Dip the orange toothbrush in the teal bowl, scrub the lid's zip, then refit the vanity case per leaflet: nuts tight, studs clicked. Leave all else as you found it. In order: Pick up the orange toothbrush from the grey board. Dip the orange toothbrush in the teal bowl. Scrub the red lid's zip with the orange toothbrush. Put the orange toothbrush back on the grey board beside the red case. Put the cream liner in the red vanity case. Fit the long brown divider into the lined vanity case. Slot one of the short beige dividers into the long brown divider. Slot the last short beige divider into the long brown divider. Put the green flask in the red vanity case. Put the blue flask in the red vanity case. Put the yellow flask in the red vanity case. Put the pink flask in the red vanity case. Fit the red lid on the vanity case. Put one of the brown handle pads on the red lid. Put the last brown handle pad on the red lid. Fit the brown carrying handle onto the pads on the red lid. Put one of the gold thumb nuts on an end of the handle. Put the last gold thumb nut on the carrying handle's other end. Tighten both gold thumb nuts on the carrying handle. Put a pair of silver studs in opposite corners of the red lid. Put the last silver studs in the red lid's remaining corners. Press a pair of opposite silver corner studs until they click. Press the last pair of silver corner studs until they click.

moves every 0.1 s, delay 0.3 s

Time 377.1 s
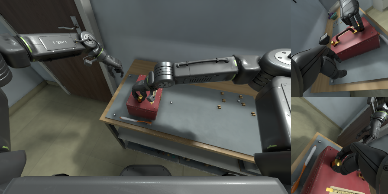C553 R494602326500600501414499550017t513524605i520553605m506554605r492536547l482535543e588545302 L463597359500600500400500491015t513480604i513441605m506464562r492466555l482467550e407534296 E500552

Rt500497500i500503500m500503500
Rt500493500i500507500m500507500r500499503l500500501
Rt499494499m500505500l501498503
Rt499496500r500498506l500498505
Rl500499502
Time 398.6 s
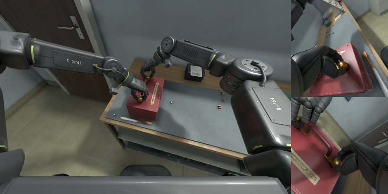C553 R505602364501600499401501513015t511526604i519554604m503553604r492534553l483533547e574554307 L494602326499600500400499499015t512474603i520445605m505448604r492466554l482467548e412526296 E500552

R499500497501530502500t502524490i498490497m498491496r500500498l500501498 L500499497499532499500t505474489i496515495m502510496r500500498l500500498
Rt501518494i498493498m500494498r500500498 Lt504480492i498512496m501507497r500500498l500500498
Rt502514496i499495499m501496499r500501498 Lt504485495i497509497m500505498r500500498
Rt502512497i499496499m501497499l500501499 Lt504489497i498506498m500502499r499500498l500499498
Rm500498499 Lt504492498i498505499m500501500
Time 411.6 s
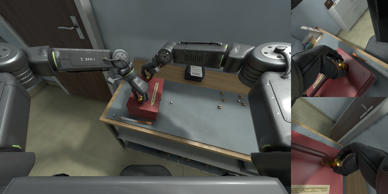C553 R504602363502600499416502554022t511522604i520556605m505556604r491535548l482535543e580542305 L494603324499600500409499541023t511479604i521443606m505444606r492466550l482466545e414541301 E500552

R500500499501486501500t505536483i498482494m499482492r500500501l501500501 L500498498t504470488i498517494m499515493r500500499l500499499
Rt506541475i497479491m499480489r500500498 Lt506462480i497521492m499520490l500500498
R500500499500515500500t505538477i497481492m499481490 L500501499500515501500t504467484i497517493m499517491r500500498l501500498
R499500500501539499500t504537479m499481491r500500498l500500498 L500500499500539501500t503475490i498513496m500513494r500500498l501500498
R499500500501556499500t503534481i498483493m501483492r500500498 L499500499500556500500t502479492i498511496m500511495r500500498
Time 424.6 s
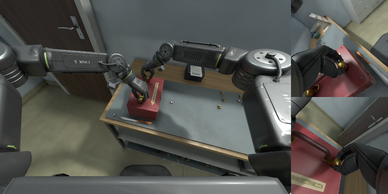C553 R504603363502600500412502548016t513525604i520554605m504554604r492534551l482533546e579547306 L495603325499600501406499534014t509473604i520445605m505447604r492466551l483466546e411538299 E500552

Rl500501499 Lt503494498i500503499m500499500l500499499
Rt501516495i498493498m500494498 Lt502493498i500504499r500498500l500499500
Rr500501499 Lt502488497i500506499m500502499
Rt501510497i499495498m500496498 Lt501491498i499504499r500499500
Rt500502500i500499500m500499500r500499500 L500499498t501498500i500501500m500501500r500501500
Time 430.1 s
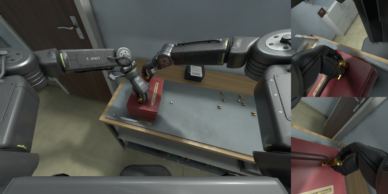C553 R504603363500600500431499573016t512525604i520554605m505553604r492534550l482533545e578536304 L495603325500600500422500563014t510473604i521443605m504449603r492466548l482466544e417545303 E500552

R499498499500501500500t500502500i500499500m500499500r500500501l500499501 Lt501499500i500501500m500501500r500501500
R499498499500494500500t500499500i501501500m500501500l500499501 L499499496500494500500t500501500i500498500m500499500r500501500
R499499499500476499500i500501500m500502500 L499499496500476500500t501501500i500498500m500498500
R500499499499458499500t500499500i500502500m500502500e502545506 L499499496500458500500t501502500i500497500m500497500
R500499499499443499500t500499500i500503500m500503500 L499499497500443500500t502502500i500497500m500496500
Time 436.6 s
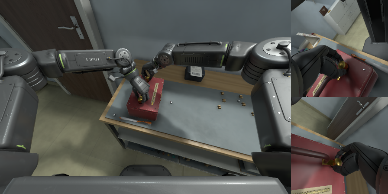C553 R504603363500600500424500565018t513524604i522555605m503553604r492534548l482533544e580540304 L495603325500600500418500557018t512477604i520445605m505448605r492466549l482467545e416545303 E500552

R500499498500463502500t503530488i496485496m501487495r500501505l500501504 L500498497500462498500t501500501i501502501m500499501
R499500498500481502500t506542476i496477491m501479490r499501501l500501501 L500498498500481498500t500501501m500498501
Rt506541475i497477490l501501498 Li500504500
R499501498500505500500 L500500499500506500500t502486497i499505499m500506498r500500499l501500500
R499500499500526499500t505538478i493484493m504484492r500500498l501501498e515487496 L500501499500527500500t504469487i498513495m499515493r500500498l500500498
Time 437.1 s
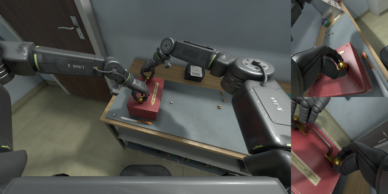C553 R504603363500600500400500505016t513526604i520555605m504553604r492534553l482533548e575553307 L495603325499600500400499491021t512478604i520444605m505445605r492466555l482467549e409533296 E500552

R499500500500545499500t502535480m505485492r500501498 L500501499500546500500t507456475i497520491m499521489l501500498
R498500500500556500500t499532483i499481493m505487493l500500498e516460493 L500500499500558499500t506459476m499517491r500500497l501500498
R498500499501553501500t496528486i498484494m504489494r500501498l500500498 L501500498499556499500t505461478i496522491m500518491l501500498
R498500498500536502500t494524489i497486495m502491495 L500500498499539499500t506463479i495520491m498518491r500500498
Rt493520492i497489497m501493497r500501498l500501499 Lt507468484i494514494m497515493r500500498l500500498
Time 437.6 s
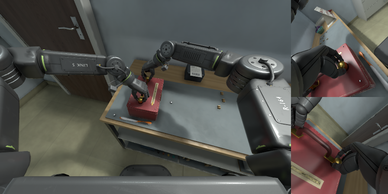C553 R504603364501600500406501533012t518528603i520555605m502551604r492535549l482534545e578551306 L495604325499600500402499521014t513475604i521446605m505448604r492466554l482467548e409538298 E500552

Rt493517493i497491497m502494497 L500499499500507500500t509475489i493509496m498511495r500500498l500500498
R498500499500502500500t495517494 Lt511483494i493505498m496508497r500500498
Lt511490497i496503499m498505498r500500498l500500498
Rt500523491i497491497m501489496 Lt509492498i497503499r500500498
Rt502529487i497488496m500486494 Lt505489497i498507498l500499498
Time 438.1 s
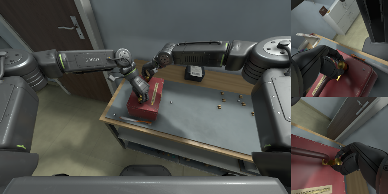C553 R504603363500600500426500567015t513526604i522553605m504553605r492536547l482535543e580539305 L495603325500600500420500560014t508474603i522448604m506447604r492466550l483467546e416545303 E500552

Rm500487494 Lt503486496i498509497m500505498r500499499l500499499
Rt500513496i498495499m500494498 Lt501493498i500504499m500502499
Rt500499500i500501500m501500500 Lt499500500i501500500m500499500r500500501l500501501
R499500500500487500500t500498500i500502500m501501500 L499499499500486500500t500501500i501498500m500498500l500501501
R500500500500468499500t500498500i500502500m500502500 L499499499500466500500t500501500i500498500m500497500
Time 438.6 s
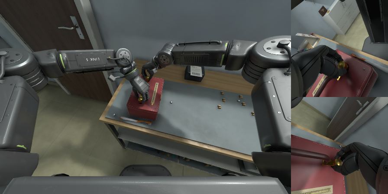C553 R504603363500600500426500568014t512526604i522552605m504554605r492536547l482535543e579539305 L495603325500600500420500560016t514476604i519446605m504449604r492466548l482466543e417545303 E500552

R500499499500452500500t500499500i500503500m500503500 L499499499501449500500t501502500i500497500m500497500
R500499499500443500500t500499500i499502500r500499502l500499502 L499499498501440500500t500502500m501498501r500500502l500500502e480460481
R500499498500451502500t501502500i498500500m501500500r500498508l501498507 L500498498500450498500t499500500i500504500m501498501r499500507l500500506
R500499498500469502500t502521494i497491498m501491497r500498507l501498506 L500497498500469498500i500504500
R500500498501486501500t505536483i497482494m500482492r500500503l500500502 L500498498500486498500t499500500i500504500
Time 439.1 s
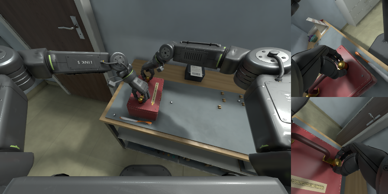C553 R504603363501600499407502537021t512522604i522555605m504557605r492536547l482535543e579546305 L495603325498600500403498525022t513478604i520442605m504445604r492466549l482467544e412542300 E500552

R500500499501495500500t506543474i497478490m499479489r500500498l500500498 L500500498t501490498i499504499m500505499r500500501
R500501499501511499500i496478491m499481490e506493499 L500501498500511500500t503473490i498512496m499513495r500500498l501500498
R499500499500532499500m499480490r500500498l501501498 L500501499500533501500t506460479i497519492m499520490
R499500499500549499500t507539476i491488495r500500498l501501498 L501500499500551500500t506459476i497522490m499518490r500500497
R499500500501557500500t508535481i492491496m500483492r500500498 L501500499499561499500t507459476i496523490m499519490l501500498
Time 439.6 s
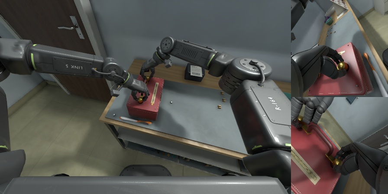C553 R504603363500600500400500502013t513526604i525549603m505554604r492534552l482533547e573553307 L495603325500600500401500488019t512477604i520446605m505446605r491466556l482467550e409530296 E500552

R499500500501549501500t507528488i493493497m501487495r500500498l500500498e502459495 L501499498499552498500t507461477r500500498
R499500500501531502500t504521492i496491497m502490496r500501498 L501499498499533499500t506463479i500522491m499517491r500500498l500500498
Rt502518493i496491497m501492496 L500499498t506466483i498517493m499515492r500500498l500500498
Rt501516495i497493498m501493497l500501499 L500499498500505500500t507473488i495512495m500512494r500500498
Rt500516495m501494497r500501499 Lt511482493i493508497m501506497r500500498l500500498
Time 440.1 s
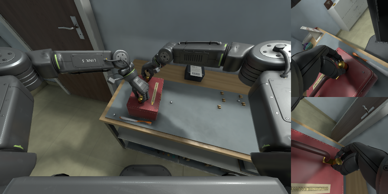C553 R504603363501600500422501562014t514526604i522552605m504554605r492534549l482534544e579542305 L495603325500600500415500553014t510474604i521447605m505448604r492467552l483467547e414544302 E500552

Rt500520493i497491497m501492497 Lt511488497i495506498m501503499r500500498
Rt500518494i498492498m501493497 Lt508492499i498505499m500502499
R499499499t500506498i499497499m500498499 L499498497t501496499i500502499m500501499r500500501l500500501
R499499500501498500500t500499500i500501500m500501500r500499501 L498498497t498499499i501501500m500500499
R499499500501482500500t500498500i500502500 L498498497500501500500t498499499i501500500m500499500
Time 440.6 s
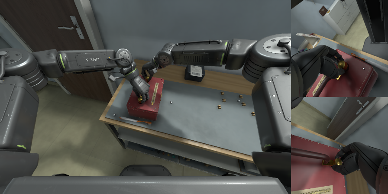C553 R504603363500600500426500568015t514525604i521553605m504553605r492536548l482535543e579538304 L495603325500600500420500560013t509474603i521446605m504450604r492467549l482467544e416545303 E500552

R500499500500463500500t500499500i500502500m500502500 L498498498500498500500t499500499i500498500m500498500
R501500499500448500500t500499500i500503500m500503500 L499499498500481501500t500501499m500497500
R501499498500443501500t498501500i498499500m502499500r500499507l500498507 L499499498500461501500t501505500i500494500m500493500r500500501l500500501
R500499498501456502500t498508499i498497500 L499499498500445500500t504511501i499491500m501488501r500500502
R499499498501475501500t501525491i497488497m501489496r500500504l500499504 L499498498501440499500t507504502i498502500m501499501r500499505l500500505
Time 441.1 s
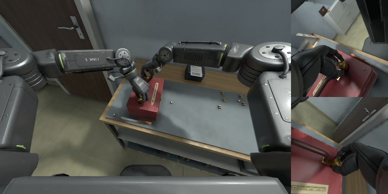C553 R504603363501600499412501548020t515522604i522555605m504555605r492535548l482535543e579542305 L495603325500600500419500559017t506476603i522445605m504448604r492467550l482467545e416545303 E500552

R500500498501490500500t504539480i497480492m499482491r499501498l500501499 L500498498500455498500t505501501
R500500498500499500500t506542474i497478490m499481489r500500497l501500498 L501498497500474498500t503499500i499505500m501504500
R500501499500517500500i497477490m499480490r500500498l501500498e510491498 L501499498t501500500i499505500m500505500r500500501
R500500499500538499500t506540476m501482490r500500498l501500498 L500500499500499500500t500495500i499501500m500501500l501500500
R499500499501553499500t506537479i496479491m502484492r500500498 L500500499500517500500t501481496i499508498m500507497r500500498l501500498
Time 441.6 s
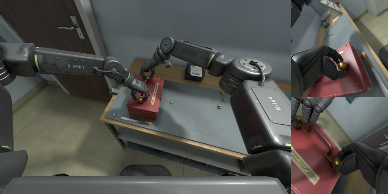C553 R504603363500600500400500502015t513525604i520554605m504553604r492534553l482534548e574553307 L495603324499600500400499493025t512482604i520444605m505444605r492466555l482467550e409534296 E500552

R499500498501557500500t504533483i499482493m500486493r500500498l500500498e508453493 L500501499500538500500t500497500i500502500m500502500r499500500l501500500
R499500498501543502500t503528488i498485495m500488495r500500498l500500498 L500500500500554500500t501492498i500505499m500504499
R499500497500525502500t505523491i494490497m497490496r500500498 L500500499500561499500t502475490i498513495m499512495r500500499l500500499
Rt508518494i496493498m499493498l500501498 L500499499499548499500t504461479i497522490m499519490r500500497l500500498
Rt508515495i498493498m499494498r500501499 L500499499499528499500t504460477i497523489m499519489
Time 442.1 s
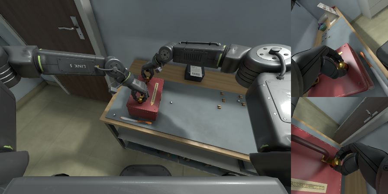C553 R504603364501600500418501557014t510525604i523552605m507553604r492534550l482534545e579544306 L495603325499600500401499513019t514478604i520446605m505447605r491466555l482467550e408536297 E500552

Rt506515496 Lt504460477i498525489m500519490r500500498l501500498
Rt504517495 Lt503463479m500518490r500500498l501500498
Rt504523492i498489496m500493497r499501499l500501500 Lt500469485i500521492m500514493r500500498
Rt504526490i498487496m500492497 Lt498476491i500515495m501509496r500500498l500500498
Rt505526489i497487495m500491496 L500499498t497481493i500512496m502506497r500500498l500500498
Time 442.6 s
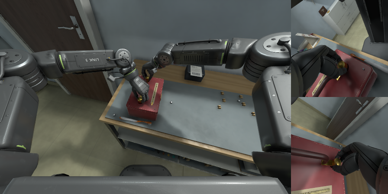C553 R504603363500600500427500568016t514524604i520554605m505552604r492535548l482534543e578537304 L495603324500600500420500560014t515475604i517446605m504450604r491466552l482467547e416545303 E500552

Rt504523491i498489496m500492497r500501500 Lt497484495i500510497m500506497
R499500498t502510498i499495499m500497499 L499499499t500493498i499504499m500503499r500499500l501500500
R499499498501499500500t500499500i501500500m500501500r500499500 L499498499500499500500t502499500i499499500m500501500r500500501l500500501
R499499498500485500500t500499500i500501500r500499500 L499499500500484500500t502500500i499498500m499500500
R499500498500466499500t500498500i500502500m500502500 L499499499500465500500t502501500i499498500m500499500l500500501
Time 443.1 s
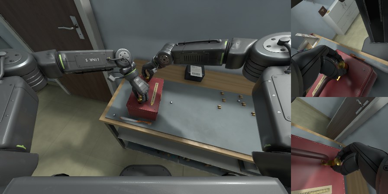C553 R504603363500600500427500568016t513525604i520554605m505552604r491536547l482535543e578537305 L495603324500600500420500560016t513477604i520447605m505449605r492466549l482467545e416545303 E500552

R500500498500451500500t500498500i500502500m500502500 L499499499501448500500t501501499i499498500m500499499
R500499498500443501500t499503499i499498499m500501500r500499504l500498503 L500499499501440500500t500499500i500501500m501501500r500500504l500500504e481461482
R500499498500453502500t501522493i498489497m500491497r500499507l501498506 L500498498500451498500t500482495i500510497m500510496l500500503
R500499498501471502500t504537482i497481493m500483492r500500504l501498504 L500498498500471498500t502466486i499519493m500517492r500499501l500500501
R500500499501487501500t506544474i497477491m499479489r500501499l501500500 Lt505457475i498524490m499521488r500500498l501500498
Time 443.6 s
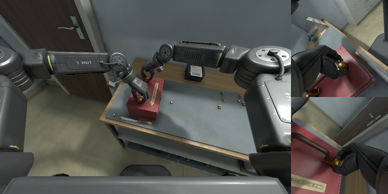C553 R504603363501600499407502536022t513521605i521557605m505555605r492535547l482535543e579545305 L494603325498600500403498523022t515479604i519443606m505446605r492467551l482467546e411542300 E500552

R500500499m499479489r500500498 L500499498t506462479i497519492m499520489
R500500499500513499500t504538478i498481492m498481490r500500498 L500500498500514500500t506469485i499516494m498517491r500500498l501499498
R500501500500534499500t503534482i503482493m499484492r500500498l500500498e517480494 L500500499500535500500t508469485r500500498l501500498e499518505
R500500500501551499500t501530486i503484494m501486494 L500500499500552500500t508470486m500516492r500500498e515539517
R501500500501558500500t500530486r500500498l500500498 L501499497499561500500t506472488i499515495r500500498l500500498
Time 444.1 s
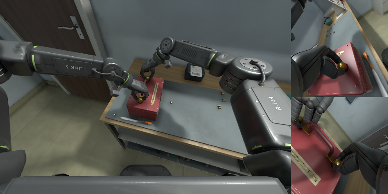C553 R504603363500600500400500503015t514525604i514553605m504553604r492534551l483534546e574553308 L495603325500600500401500490015t509475604i515446605m504447605r492467552l482467547e408532296 E500552

R500500499501547501500t499530486i498486495r500501498 L500499497499550499500t505477491i499512496m497512494r500500498l500500498
R500500499501528502500t499527489i499488496m499488495l500501499 L500499497499531499500t504481493i499510497m497511495r500499498
Rt498524490i499490496m499489495 Lt504483494i499509497m498509496l500499499
Rt499522492i499492497m499490496r500501499 Lt503484495
Rt500520493i499493498m499491496 Lm500507497r499499499
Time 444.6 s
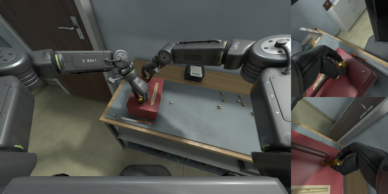C553 R504603363501600500423500564015t514525604i519553605m506554605r492535548l482534544e578538305 L495603325500600500416500555015t513475604i519446605m506448605r492467549l482467544e414544302 E500552

R501500500500500500500 Lt503480493i500510497m500508496l500499499
Rt500516495i499495498m500493497 Lt502485495i500507498m500506497r500499500
R500500500t500505499i499498499m500498499 L499499498t501496499i500502499m500502499r501500500l500501500
R500499500500496499500t500499500i500501500m501500500 L499498498500496500500t500501500i499499500m500499500l500501501
R500499499500480499500t500499500i500501500m500501500 L499499498500479500500t500501500i499498500m500499500
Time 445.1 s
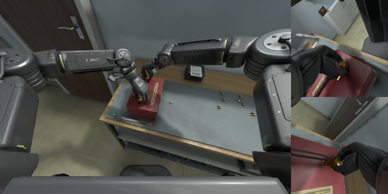C553 R504603363500600500427500568016t513524604i520553605m505554605r492536547l482535543e578535304 L495603325500600500420500560016t514476604i519446605m504449605r491465547l482465543e416545303 E500552

R500500499500461499500t500499500i500502500m500502500 L499499499500460500500t501502500i500498500m500498500
R501500499500447500500t499498500i500502500m500503500 L499499499500445500500t501502500i500497500m500498500
R501499499500443501500t499501500i500498501m500498501r500498508l500498507 L500499498500441500500t499500500i501502500m501500500r499501508l501501506
R500499498500457502500t500511497i499497499m500496499 L500498498500456499500i501504500m501500500
R500500498500476502500t503528490i498487496m499487495r500499505l500499504 L500498497500476498500t499500500m501500500
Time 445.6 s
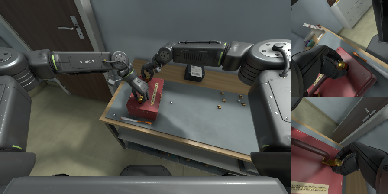C553 R504603363502600500412502547021t514521605i520555605m505556605r492536547l482535543e579541305 L495603325499600500407499536021t513479604i519443605m504446605r492465547l482466544e413543301 E500552

R500500498t505540478i497480491m499481490r500501498l500501499 Lt500492499i500503499m500504499l500500502
R500500498500500500500t506542475i497479491m499480489r500500498l501501498 L500500498500501499500t503475491i498511496m499512495r500500499l500500499
R499500499500519500500t505541475i496478491m498479489r500500498l501501498e510489497 L500500499500520500500t505461480i497519492m499520490r500500497l500500498e499506502
R499500499500539500500i496480491r500500498l501501498 L500500499500541501500t506459475i497521490m499521488e509533513
R499500499500554500500t505538478i495482493m500481490 L501499500500556500500t506459476i497522490m500522488r500500498l501500498
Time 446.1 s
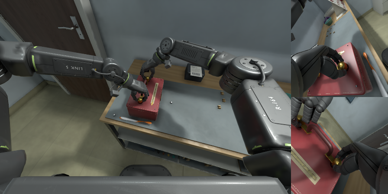C553 R504603363500600500400500503015t514526604i521554605m507555605r492535552l482533548e573553307 L494603324500600500401500489019t512477604i520445605m505446605r492466555l482467550e408532296 E500552

R499499498500557501500t507534482i492488495m498484492r500500498l500500498 L501499500499559499500t505462478i496520491r500500498l501500498
R499499498501542502500t509526489i492493497m497488495r500500498l500500498 L500499499499545499500t502465481i495518492m501518490r500500498
Rt510518494i494495498m499492497 Lt500468484i499516494m500516492r500500498l500500498
Rt509515495i496495498m500494497r499501498l500500498 L500499498500510499500t498473488i500514495m501512494r500500498l500500498
Rt506514496m501494498 Lt497477491i498511497m502510496r500500498
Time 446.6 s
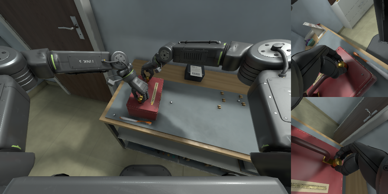C553 R504603363501600499419501559013t508527603i523551604m506554605r492534550l482534545e578541305 L494603325499600500412499548014t516475604i518446605m504449604r492466552l483467547e412542301 E500552

Rt504517494i498491497m500492497l500501499 Lt497480492i498509497m503509496r500499498l500499498
Rt504525490i498487495m500489495r500501499 Lt497482494i498508498m501509496
R499499499t502515495i499492498m500494497 Lt499490497i499505499m500505498
R499498499500501500500t500501500i499500500m501500500r500499500l500499500 L500499499t501499500i500501500m499501500r500501501l500501501
R498498499500492500500t500499500i499502500m500502500r500499501 L500498499500491501500t501500500i500499500m499500500r500501501l500501501
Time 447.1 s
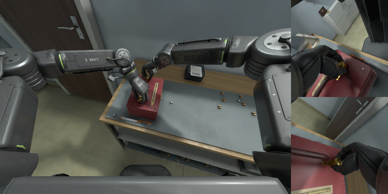C553 R504603363500600500427500568016t514525604i520554605m504553605r491535548l482535543e578535304 L495603324500600500420500560015t513475604i520446605m505448605r492466549l482466544e416545303 E500552

R498499499500474499500t500498500i499502500m500502500e504532504 L500499499500472501500t501501500i500498500m500499500
R499499499500456499500t500499500i500502500m500503500 L500499499501454501500t501501499i500498499m500498499
R501499499500444500500t500499500i500503500m500503500 L500499499501442500500t501502499i500498499m500498499
R501499498500447502500t499501500i500497500m501496500r500499508l501499507 L500498499500445498500t500488498i498506499m501506498r500500506l500500505
R500500498500463502500m501496500 L501498498500463497500t502471490i497515496m501515494r500499504l500500504
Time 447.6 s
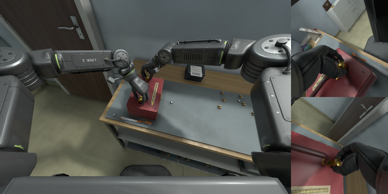C553 R503603363501600500417501555021t514522604i520556605m504555605r492535548l482534543e578538305 L495603324499600500411499545020t514477604i521444605m504446606r492467549l482467544e414544302 E500552

Rt499501500 L501498498500481498500t504459478i496522492m500522489r500499501l500499501
R500501498500493500500t500505499i499499500r500500502 L501499498t506459476i497522491m499522488l501499498
R501501499500506500500t502523492i498492497m500491496r500500498l500500499 L501500499500506500500t505466483i498518493m499519491r500500498
R501501499500526500500t503535485i498486495m500485493l500500498e515487496 L500500499500527501500t505470485i498516494m499517491r500500498l501499498e499511504
R501500499500545500500t504535483i498485494m499484492 L500500498500547501500t504473488i495511496m498514493r500500498e510538515
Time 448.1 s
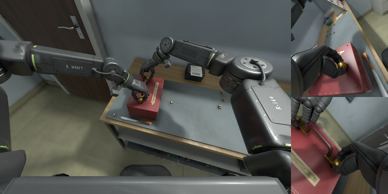C553 R504603363500600500400500503020t513522605i520554605m505554605r492534556l482533550e574553308 L495603324500600500401500489016t512475604i519446605m505446605r492466552l482467547e409532296 E500552

R500499498500555500500t503533484i498484494r500500498l501500498 L501500498500559500500t502479492i496510497m498511495r500500498l500500498
R500499498501552501500t504536481i497482493m499482491r500500498l501500498 L500500498499556499500t503481493i497509497m498510496r500500498l500500498
R499499499501535502500t504536479i497481492r500500498 L500499498499538498500t503480493i498510497r500499498
R499499499500518502500t504535481i496482493m501485492r500500498l500500498 L500499498499520499500t502481493
Rt503531484i495485494m500486493r500500498l500500498 Lt501479492l500499499
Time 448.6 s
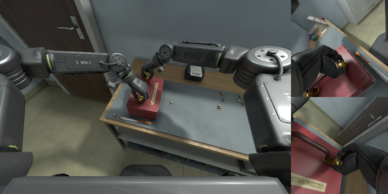C553 R504603363502600500413502549014t514526604i521554605m503552604r492534553l482533547e579545306 L495603325499600501408499538016t514475604i520446605m504447605r492466549l482466544e411540300 E500552

Rt503527488i495488496m500488495r500500498 Lt501477491i498511496m500510495r499499499
Rt502523490i497489496m500490495r500500498l500501498
Rt502520492i498491497m500492496l500500499 Lt500479492i498510497m500509496
Rt501510497i499495498m500496498 Lt500490498i499505499m501504499
R499498499t500501500i501500500m501500500r500500501l500499501 Lt500501500i501500500m501500500r501501500
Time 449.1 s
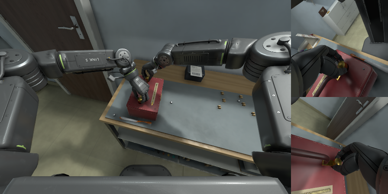C553 R504603363500600500427500568015t513525604i520554605m505552605r492533550l482533545e578537304 L495603324500600500420500561016t515475604i520446605m504448605r492465547l482465543e416545303 E500552

R499498499500487500500t500499500i500501500m500501500l500500501 L500499498500485500500i500499500m500499500
R499498499500468499500t500499500i500502500m500502500 L499499499501466501500t500501500i500498500m500498500
R500499499500452499500t500499500i499502500m500502500 L499499499501448501500t500501500i500497500m500497500
R500499499500443500500t499499500m501502501r500500502l500500502 L500499499501440500500t499501500i500499500r500500502l500501502
R500500498500451502500t499501500i499497500r500500505l500500505 L500498499500449498500t500481494i498510497m501509496r499501507l500502507
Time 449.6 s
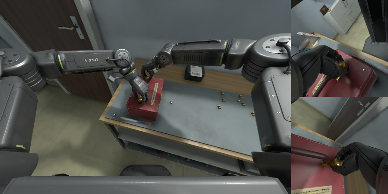C553 R504603363500600500422500562019t514523604i521555605m504554605r492533550l482533545e578538305 L495603324500600500416500554020t515478604i521445605m504446605r492465547l482465542e416545302 E500552

R500500498500469502500t499501500 L500498498500469497500t502465484i497519494m500518492r499500505l500502505
R500500498500486501500 L501498498500486498500t505457474i497523490m500522488r499499501l500500501
R500500498500495500500t500502499i500501500m500498499 L501499498m499522488r500500498
R501500499500511500500t502521494i499492498m500490496r500501499l500500499e506494499 L501500499500512500500t510459475i495520491m500523487r500500498l501499498
R501500499500532500500t504536483i498484494m499482491r500500498l501500498 L500500499500533501500t511462478i491513494m500522488r500500498l501499498
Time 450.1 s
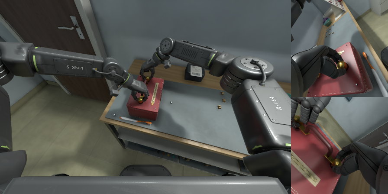C553 R504603363500600500400500504021t513522605i520555605m505556606r492533555l482533549e574553307 L495603324500600500400500490016t511475604i520446605m505446605r492466553l482467548e408533296 E500552

R500500499501549500500t507543475i497479491m499479489r500500497e521466492 L501499500500551501500t511468484i493511496m500518492r500500498
R500500499501557501500t507541475l501500498 L501500501500560500500t510472488i498513496m502514494l500500498
R500499499501548502500t506541475i498478490m500480489r500500498l500500498 L501499498499552499500t505477490i499512496m501510495r500499498l500500498
R500498498500530502500m501482490r500500498l500500498 L500499496499533499500t499480493i498511497m499507497
Rt500539477m501484491r500500498l500500498 Lt496485495i498509497m500505498l500499499
